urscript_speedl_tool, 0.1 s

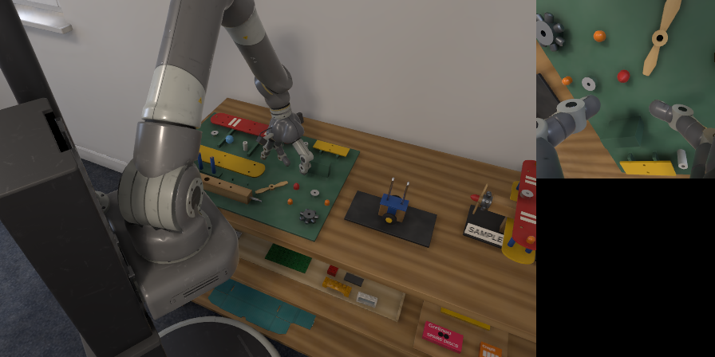R 68 795 932, 22 96 -15, -58 26 77, 57, tips 0 -42 170, 30 122 160, 0 38 170, -30 124 157. Base. Camera 1636, -1 67 74, 100 2 0

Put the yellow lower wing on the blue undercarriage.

speedl(in_tool([0.062, 0.110, -0.010, -0.18, 0.11, 0.97]), a=5)
rq_move(154)
set_thumb([0.000, 0.000, 0.000])
set_index([0.000, 0.000, 0.000])
set_middle([0.000, 0.000, 0.000])
set_ring([0.000, 0.000, 0.000])
set_base([0.000, 0.000, 0.00])
